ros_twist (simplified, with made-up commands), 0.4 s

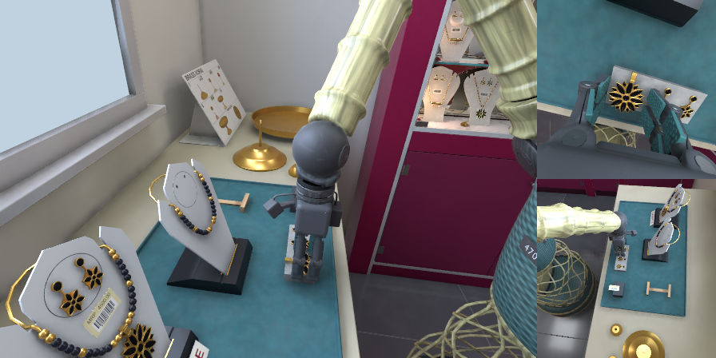R 590 16 42, -1 0 -100, 0 -100 0, 60. Base. Camera 624 441 457, 9 -86 -50, -99 -13 4

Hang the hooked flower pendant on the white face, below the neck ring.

twist: {linear: {x: 0.000, y: 0.001, z: -0.001}, angular: {x: 0.00, y: 0.00, z: -0.02}}
gripper: {position: 0.020}
cmd_vel: {linear: {x: 0.000, y: 0.000}, angular: {z: 0.000}}
